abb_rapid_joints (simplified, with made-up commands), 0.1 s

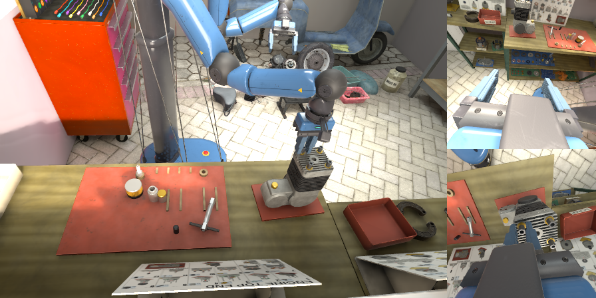R joints 11 39 73 0 -112 -134, 634 -318 238, 0 1 -100, 84 55 1, 21. L joints 30 -6 126 63 -111 -68, 408 189 277, 33 -77 -54, -92 -39 0, 94. Torso joints 775. Base. Camera 612 -946 803, -24 65 -72, 90 43 8
T_ROB_R: MoveAbsJ [10.6,38.5,73.2,0.4,-111.6,-133.5], v10, fine, tool0;
T_ROB_R: g_MoveTo 20.7;
T_ROB_L: MoveAbsJ [29.9,-6.1,125.6,63.0,-110.8,-67.6], v10, fine, tool0;
T_ROB_L: g_MoveTo 94.0;
Set_torso [775.4];
Set_base [0.0,0.0,0.0];

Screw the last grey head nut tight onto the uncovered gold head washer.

T_ROB_R: MoveAbsJ [10.6,38.6,72.9,0.4,-111.4,-133.4], v20, fine, tool0;
T_ROB_R: g_MoveTo 0.0;
T_ROB_L: MoveAbsJ [29.9,-6.0,125.6,63.0,-110.8,-67.6], v10, fine, tool0;
Set_base [-0.1,0.0,0.0];
